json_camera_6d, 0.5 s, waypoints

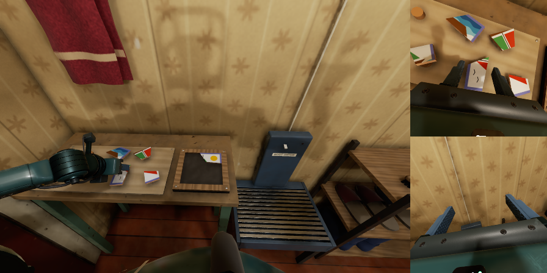R 458 -110 171, 22 -57 79, 97 7 -22, 110. L -316 113 564, -3 22 97, 100 -2 4, 59. Base. Head 6 40. Camera 1291, 0 -77 -64
{"right": {"position": [0.458, -0.110, 0.171], "rotation": [-0.068, -0.817, -0.573, 0.973, 0.074, -0.220], "gripper": 0.110}, "left": {"position": [-0.316, 0.113, 0.564], "rotation": [-0.033, -0.975, 0.220, 0.999, -0.024, 0.041], "gripper": 0.059}, "base": [0.000, 0.000, 0.000], "head": [0.099, 0.699]}

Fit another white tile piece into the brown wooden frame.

{"right": {"position": [0.458, -0.110, 0.171], "rotation": [-0.068, -0.817, -0.573, 0.973, 0.074, -0.220], "gripper": 0.110}, "left": {"position": [-0.316, 0.131, 0.581], "rotation": [-0.045, -0.973, 0.228, 0.998, -0.036, 0.043], "gripper": 0.059}, "base": [0.000, 0.000, 0.000], "head": [0.097, 0.699]}
